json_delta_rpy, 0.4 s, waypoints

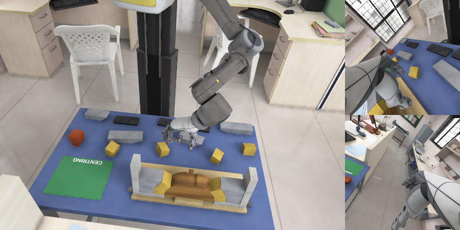R 489 -376 495, 0 0 -100, 100 0 0, 104, tips 9 -10 133, 25 112 135, 7 113 135, -11 113 131. L 551 413 122, 5 0 -100, -1 100 0, 69, tips 12 -8 134, 25 -93 135, 7 -93 136, -11 -43 71. Base. Camera 1141 606 799, -70 -27 -66, -39 92 4

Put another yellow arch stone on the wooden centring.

{"right": {"position": {"x": 0.2, "y": -0.6, "z": -0.3}}, "left": {"position": {"x": -20.4, "y": -55.4, "z": -21.9}, "rotation": {"roll": 0.1, "pitch": 2.3, "yaw": -26.9}, "thumb": {"thumb_x": 0.4, "thumb_y": 0.2, "thumb_z": 0.0}, "index": {"index_x": -0.2, "index_y": 0.0, "index_z": 0.0}, "middle": {"middle_x": 0.0, "middle_y": -0.2, "middle_z": 0.0}, "ring": {"ring_x": 0.0, "ring_y": 0.1, "ring_z": -0.6}}}
